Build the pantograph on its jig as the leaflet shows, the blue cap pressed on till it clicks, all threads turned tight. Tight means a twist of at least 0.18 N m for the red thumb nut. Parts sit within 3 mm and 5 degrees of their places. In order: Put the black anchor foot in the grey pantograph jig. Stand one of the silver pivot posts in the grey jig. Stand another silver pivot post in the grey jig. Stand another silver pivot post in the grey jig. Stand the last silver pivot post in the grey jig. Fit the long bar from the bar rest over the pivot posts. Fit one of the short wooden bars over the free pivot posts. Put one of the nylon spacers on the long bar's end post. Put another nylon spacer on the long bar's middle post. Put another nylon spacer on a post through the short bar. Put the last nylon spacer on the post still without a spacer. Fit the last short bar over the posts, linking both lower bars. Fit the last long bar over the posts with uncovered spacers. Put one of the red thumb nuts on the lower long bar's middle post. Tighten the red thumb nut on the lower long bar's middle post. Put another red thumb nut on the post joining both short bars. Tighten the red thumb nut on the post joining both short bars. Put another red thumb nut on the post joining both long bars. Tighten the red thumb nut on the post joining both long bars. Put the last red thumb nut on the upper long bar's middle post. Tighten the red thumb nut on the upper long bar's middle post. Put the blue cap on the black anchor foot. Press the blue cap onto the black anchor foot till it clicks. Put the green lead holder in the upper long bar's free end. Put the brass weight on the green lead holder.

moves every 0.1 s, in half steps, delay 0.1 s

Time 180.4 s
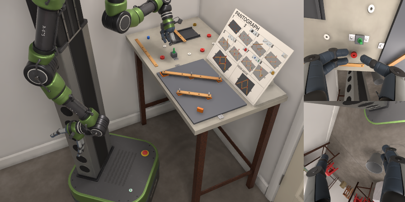C543 R388786485447585504580552471126t500425646i512574647m488574647e391672480 L506745630502600497546496411024t500521629i512479631m488480631e453679576

L470538589500480500500
L482544551502488502500
L491530522
hold
hold
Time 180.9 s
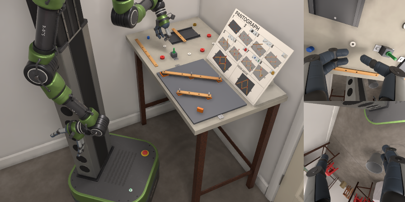C543 R388786486447585504580552471126t500425646i512574647m488574647e391672480 L501752645502600497556496417024t500521629i512479631m488480631e458680583

hold
hold
L506524504
L510546506500500498500
L510558508
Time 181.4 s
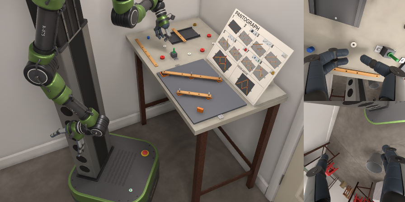C543 R388786485447585504580552471126t500425646i512574647m488574647e391672480 L502754645502600497556497417024t500521629i512479631m488480631e458680585

L508554506
L504544504
L502532502
L500522500
L500514500
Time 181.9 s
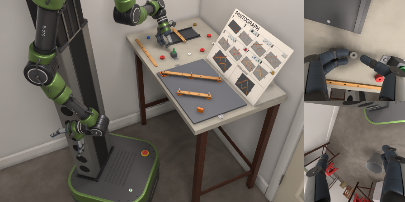C543 R388786486447585504580552471126t500425646i512574647m488574647e391672480 L503765646502600497556496417024t500521629i512479631m488480631e460679589

hold
hold
hold
Lt500496500i500504500m500504500
Li500505500m500505500
Lt500495500
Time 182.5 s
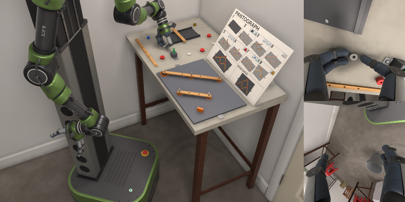C543 R387786485447585504580552471126t500425646i512574647m488574647e391672480 L503766646502600497556496417024t500521629i512480631m488480630e460679589

L500504498t500496500i500505500m500505500
Lt500496500i500505500m500505500
Lt500496500i500505500
Lt500496501i500505501m500504501
Lt500501501i500505500m500499500
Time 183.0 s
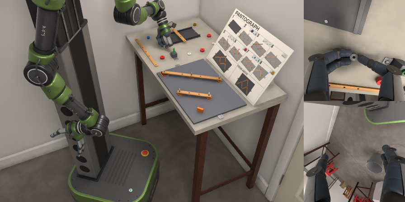C543 R388786485447585504580552471126t500425646i512574647m488574647e391672480 L503766646503600497556496417010t500515629i512488630m488487630e460679589

Lt500501500i500500499m500501500
Lt500499499i500500499m500501499
L500502500
L500498500
L500492500i500501500
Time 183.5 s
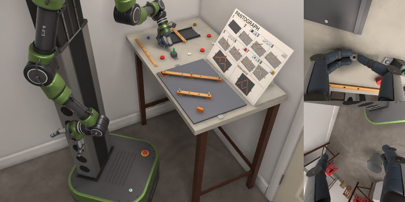C543 R388786485447585504580552471126t500425646i512574647m488574647e391672480 L503766646503600497556496417009t500515628i512489630m488488630e460679589

L500478500
L500466498
L498456498m500501500
L498452498
L500454500t500497501i500504501m500504501
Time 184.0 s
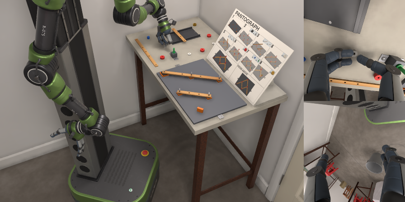C543 R388786486447585504580552471126t500425646i512574647m488574647e391672480 L503761646502600497556496417007t500514628i512490630m488489630e459679587

L500462500
L500476498t500496501i500504500m500504500
Lt500496501i500504500m500505500
Lt500495500
Lt500497500i500501500m500501500
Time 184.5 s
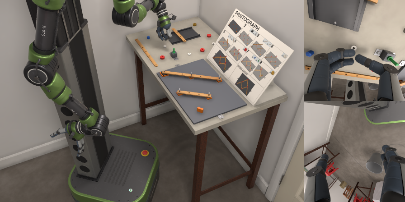C543 R388786486447585504580552471126t500425646i512574647m488574647e391672480 L503754646502600497556496417000t500509630i512494631m488494631e459680585

Lt500498499i500502499m500502499
Lt500498499i500502499
L516492489t500501499i500500499m500499499
L537484474t500508500i500492500m500492500
L566484453t500513501i500488500m500486501
L591490436t500513501i500485501m500485501
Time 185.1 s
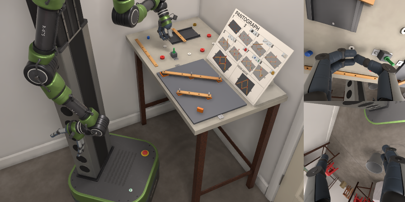C543 R388786486447585504580552471126t500425646i512574647m488574647e391672480 L507752644502600497556496417001t500510629i512493630m488492630e458680584

L609496427
L615498423m500495500
L603502429i500497500
L585508440
L556508461
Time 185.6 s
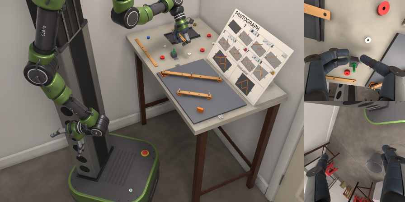C543 R388786485447584504580552471126t500425646i512574647m488574647e391672480 L530752628502600498556497417024t500521630i512480631m488480631e459680585

L527504481
L508500494
hold
hold
L504524504
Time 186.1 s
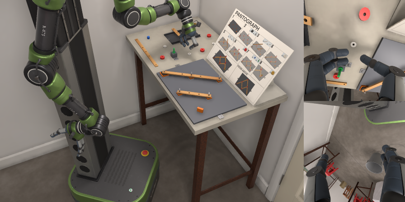C543 R388786486447584504580552471126t500425646i512574647m488574647e391672480 L535752624502600497556497417024t500521630i512480631m488480631e460679586

L508546508
L510558510
L508554508
L506544504
L502532502
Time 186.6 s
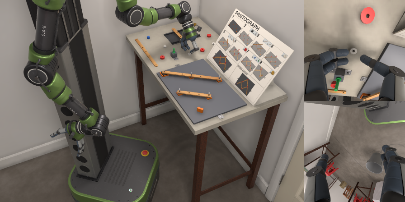C543 R388786486447584504580552471126t500425646i512574647m488574647e391672480 L537761625502600497556496417024t500521630i512480631m488480631e463679589

L500520500
L500512500
hold
hold
Lt500501500
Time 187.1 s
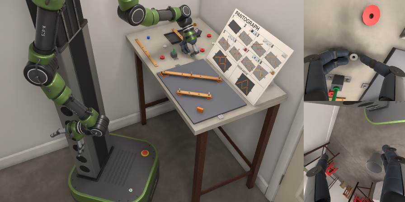C543 R387786485447585504580552471126t500425646i512574647m488574647e391672480 L537766626503600497556496417024t500521629i512480631m488480631e465679590

hold
hold
Lt500496500i500505500m500505500
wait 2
Lt500496500i500505500m500505500
Lt500496501i500505501m500504501
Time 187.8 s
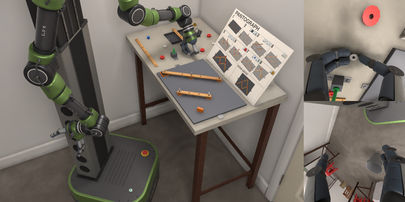C543 R388786485447585504580552471126t500425646i512574647m488574647e391672480 L538766626503600497556496417016t500518629i512484630m488484630e465679590

Lt500496501m500504501
Lt500496500i500505500m500505500
Lt500496500i500505500m500505500
Lt500500501i500505500m500501500
Lt500499499i500501499m500501499
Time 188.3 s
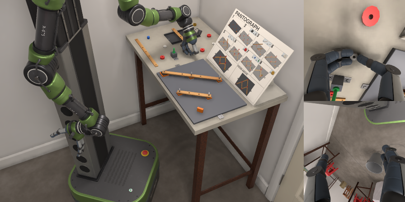C543 R388786485447585504580552471126t500425646i512574647m488574647e391672480 L538766626503600497556496417007t500514629i512490631m488489631e465679590

L498506498
Lt500498499
L498502498
L498496498
L498486498
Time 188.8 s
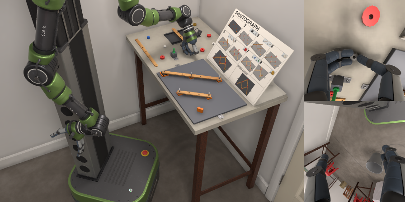C543 R388786485447585504580552471126t500425646i512574647m488574647e391672480 L538766626503600497556496417008t500514629i512489630m488489630e465679590

L498474500
L498462500
L498454500
L498452498
L498456500498500500500
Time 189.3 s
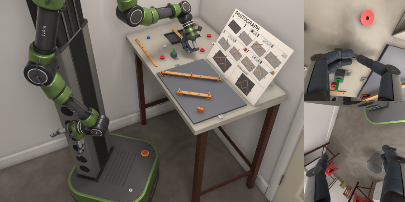C543 R388786485447584504580552471126t500425646i512574647m488574647e391672480 L537758626503600497556496417007t500514629i512489631m488489630e463679588

L500468500
L500482500
hold
hold
hold
L509482480
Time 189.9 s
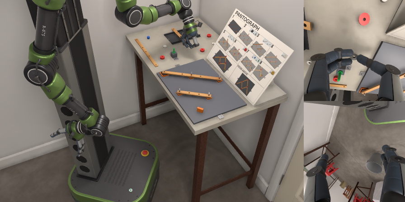C543 R388786486447584504580552471126t500425646i512574647m488574647e391672480 L537754626502600496556496417007t500514629i512489631m488489630e462679588

L522468455
L542470418
L555484389
L564494371
L568496365
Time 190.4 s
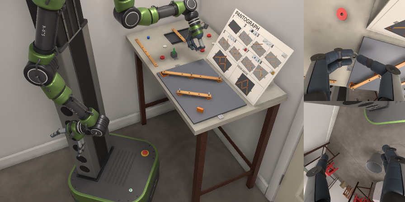C543 R388786485447585504580552471126t500425646i512574647m488574647e391672480 L546749608502600497556496417007t500514629i512489631m488489630e460679585

L568496365
L570496365
L570496365
L568498367
L562498377
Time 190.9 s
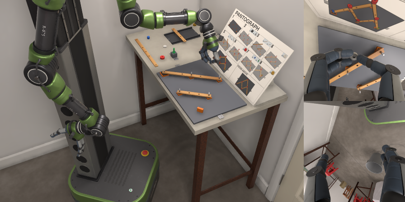C543 R388786485447584504580552471126t500425646i512574647m488574647e391672480 L560749580502600497556497417007t500514629i512489631m488489630e464679585

L551500395500500500500
L533506432
L515514469
L502514494
hold
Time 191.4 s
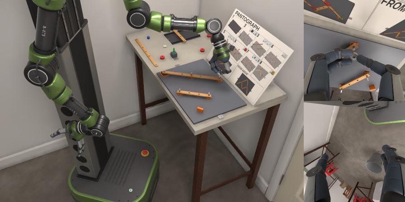C543 R388786485447584504580552471126t500425646i512574647m488574647e391672480 L569751563501600497556497417007t500514629i512489631m488489630e473678584

hold
hold
hold
L504504502
L506508506
L506510506500498498500
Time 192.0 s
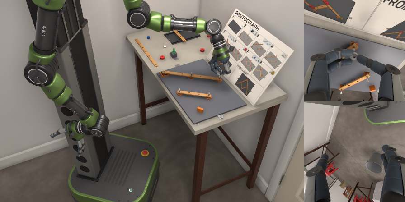C543 R388786485447584504580552471126t500425646i512574647m488574647e391672480 L569751563502600497556497417007t500514629i512489631m488489630e474678584

L504512506
L502512502
L500512500
L498514500
L500514500
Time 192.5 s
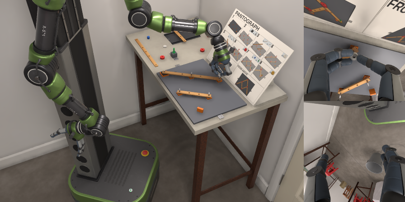C543 R388786485447584504580552471126t500425646i512574647m488574647e391672480 L570754564502600497557496418007t500514629i512489631m488489630e475678584

L500514500
L500512500
L498510500
L498512500
L498514500
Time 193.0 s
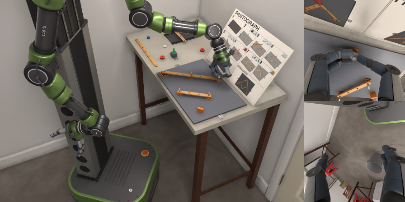C543 R388786485447584504580552471126t500425646i512574647m488574647e391672480 L570757564503600497557496418007t500514629i512489631m488488630e476678584

L500512500
L500508500
hold
hold
hold
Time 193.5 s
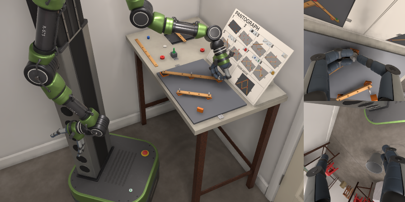C543 R388786485447584504580552471126t500425646i512574647m488574647e391672480 L570759564503600497557496418008t500514629i512489631m488488631e477678584

hold
hold
L498500502
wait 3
Lm500501500
Lt500499500i500501500
L498500500t500501500i500499500m500499500
Lt500502500i500498500m500497500
Lt500504500i500496500m500496500
Lt500505500i500495500m500495500
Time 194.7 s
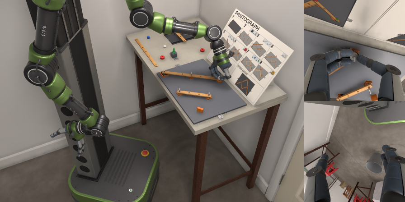C543 R388786485447584504580552471126t500425646i512574647m488574647e391672480 L570760564503600497557496418011t500515629i512488631m488487630e476678584

Lt500505500i500494500m500494500
Lt500503500m500494500
Lm500495501
Lm500496501
L498498500
L498492500
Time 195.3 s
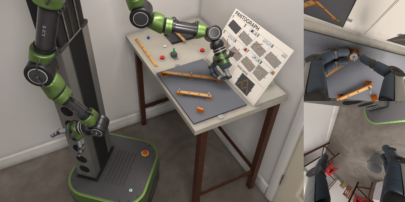C543 R388786485447584504580552471126t500425646i512574647m488574647e391672480 L570760564502600497557496418021t500520629i512482631m488481630e476678584

L498482500
L498470500m500501500
L498458502t500502501i500498500m500500499
L498434502m500501500
L492412508
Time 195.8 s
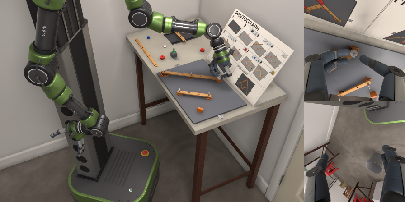C543 R388786485447584504580552471126t500425646i512574647m488574647e391672480 L570754564503600497557496418023t500521629i512481631m488480630e474678584

L468412538500492500500
L441430571500482500500
L418460596500474502500
L407482610500470502500
L405496617500470502500
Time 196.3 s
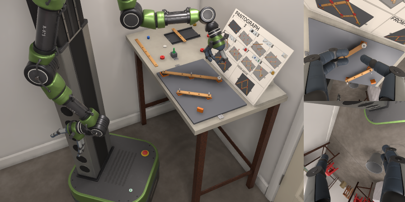C543 R388786485447584504580552471126t500425646i512574647m488574647e391672480 L562739575503600497564496423024t500522630i512480631m488480631e463679585

L414500622500468500500
L432502629500466500500
L456502638502462502500
L491502643502462502500
L527502641502462502500
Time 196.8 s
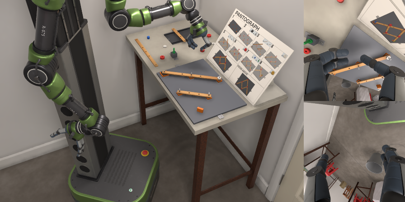C543 R387786485447585504580552471126t500425646i512574647m488574647e391672480 L544739605503600497583496444024t500522630i512480631m488480631e451679581

L558502633502464500500
L582500626502466500500
L596500618502468500500
L601502609502470500500
L595520600502472500500
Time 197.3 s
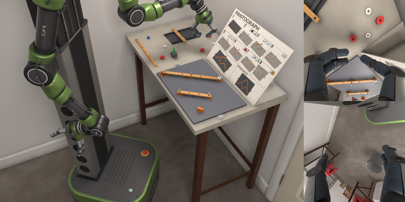C543 R388786486447584504580552471126t500425646i512574647m488574647e391672480 L557739632504600498594496466024t500522630i512480631m488480631e467679591

L582542586502476500500
L555566556500484498500
L525574525
L504556506
Lm500499500
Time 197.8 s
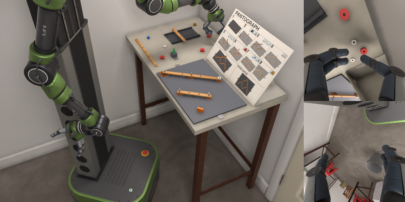C543 R388786486447584504580552471126t500425646i512574647m488574647e391672480 L574749648504600498598496482024t500522630i512480631m488480631e486673604

L498504498502500500500
hold
hold
L500522504
L502546508
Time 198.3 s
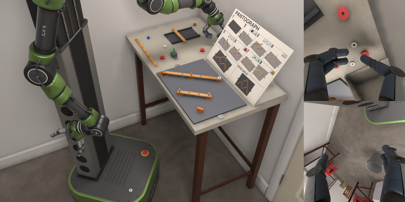C543 R388786486447584504580552471126t500425646i512574647m488574647e391672480 L574753648504600499598496482025t500522630i512480631m488479631e487673604

L502558510
L502552508502500498500
L500540506
L498530504
L498520500
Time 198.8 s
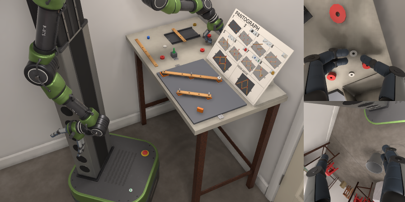C543 R388786486447584504580552471126t500425646i512574647m488574647e391672480 L575764650504600500598496482025t500522630i512480631m488479631e493669609

L498512500
L498506498
hold
hold
Lt500496500i500504500m500504500
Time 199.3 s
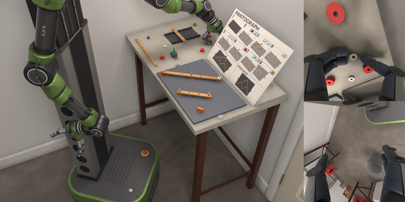C543 R388786485447585504580552471126t500425646i512574647m488574647e391672480 L575766650505600500598495482024t500521629i512480630m488479630e494669610

Lt500495500i500505500m500505500
hold
Lt500495500i500505500m500504500
Lt500496500i500505500m500504500
Lt500496500m500504500
Lt500496501i500505501m500504501
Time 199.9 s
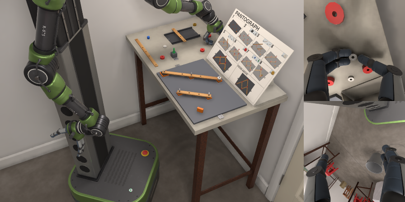C543 R388786485447584504580552471126t500425646i512574647m488574647e391672480 L575766650505600500598495482012t500515629i512487630m488485630e494669610

Lt500496501i500504501m500504501
Lt500501500i500499500m500504500
Lt500499499i500501499m500501499
hold
L496500498t500498499
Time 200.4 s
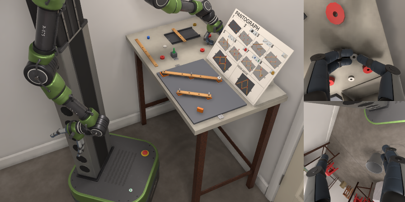C543 R388786485447585504580552471126t500425646i512574647m488574647e391672480 L575766650505600500598495482008t500514629i512489630m488488630e494669610

L496492498
L496480498
L498466498
L498454498
L498450498
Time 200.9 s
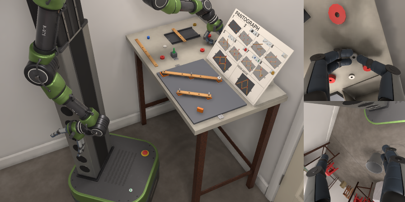C543 R388786486447584504580552471126t500425646i512574647m488574647e391672480 L574762650504600500598496482008t500514629i512489631m488488630e491671608

L498452498
L500460498
L498476498
hold
L498496500
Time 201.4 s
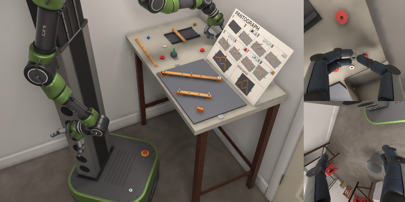C543 R388786486447584504580552471126t500425646i512574647m488574647e391672480 L574754650504600500598496482008t500514629i512489631m488488630e488672606

hold
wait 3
L500496498
hold
hold
hold
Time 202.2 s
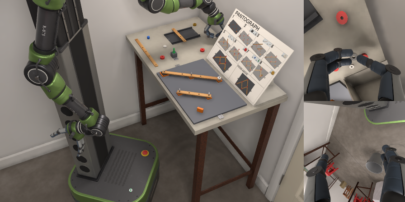C543 R388786486447584504580552471126t500425646i512574647m488574647e391672480 L574754650504600500598496482008t500514629i512489631m488488630e488672606

L485480487
L469464469500502500500
L439466439500504500500
L418480416500506500500
L403492398500508502500
